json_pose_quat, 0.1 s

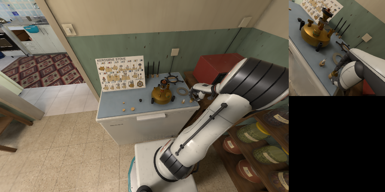R 470 -342 61, 5 1 -100, 94 34 5, 9, tips 22 44 176, 23 87 178, 9 63 90, -14 59 80, -31 60 73. Base. Head -8 50. Camera 17 144 708, 64 -9 -77, -14 -99 0
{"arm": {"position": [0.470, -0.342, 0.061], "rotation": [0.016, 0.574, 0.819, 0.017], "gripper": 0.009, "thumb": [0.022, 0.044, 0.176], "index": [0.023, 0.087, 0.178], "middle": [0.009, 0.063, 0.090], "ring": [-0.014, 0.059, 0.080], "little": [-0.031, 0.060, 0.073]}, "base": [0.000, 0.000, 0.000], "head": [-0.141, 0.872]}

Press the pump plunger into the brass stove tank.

{"arm": {"position": [0.471, -0.341, 0.066], "gripper": 0.000, "thumb": [0.024, 0.063, 0.170], "index": [0.025, 0.069, 0.172], "middle": [0.009, 0.064, 0.089], "ring": [-0.014, 0.060, 0.079], "little": [-0.030, 0.059, 0.074]}}
